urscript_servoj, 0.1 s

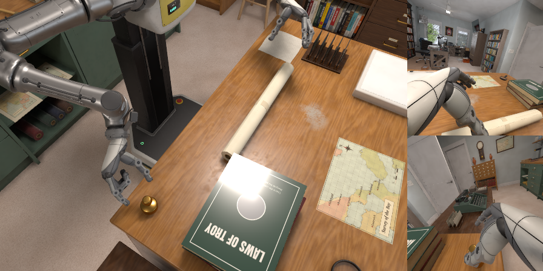R joints -52 86 30 130 -163 69 -19, 398 -620 113, 76 -9 -65, -11 -99 0, 48, tips 11 7 134, 17 95 136, 7 47 80, -11 43 72. L joints 35 58 -28 130 -130 51 -99, 527 73 207, 11 -74 -66, -99 0 -17, 104, tips 9 10 133, 25 -113 135, 7 -113 136, -11 -113 132. Torso joints 743. Camera 728 -807 857, -30 48 -82, 85 53 0
servoj([-0.9072, 1.4940, 0.5154, 2.2667, -2.8427, 1.2034, -0.3395]) # right
rq_move(138) # right
set_thumb([0.011, 0.007, 0.134]) # right
set_index([0.017, 0.095, 0.136]) # right
set_middle([0.007, 0.047, 0.080]) # right
set_ring([-0.011, 0.043, 0.072]) # right
servoj([0.6075, 1.0145, -0.4825, 2.2609, -2.2650, 0.8907, -1.7289]) # left
rq_move(0) # left
set_thumb([0.009, 0.010, 0.133]) # left
set_index([0.025, -0.113, 0.135]) # left
set_middle([0.007, -0.113, 0.136]) # left
set_ring([-0.011, -0.113, 0.132]) # left
set_torso([0.743])

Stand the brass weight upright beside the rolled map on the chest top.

servoj([-0.8702, 1.3256, 0.5622, 2.2750, -2.8369, 1.1415, -0.5469]) # right
rq_move(137) # right
set_thumb([0.012, 0.007, 0.134]) # right
set_middle([0.007, 0.047, 0.079]) # right
servoj([0.6087, 1.0142, -0.4817, 2.2561, -2.2611, 0.8902, -1.7323]) # left
rq_move(1) # left
set_torso([0.742])
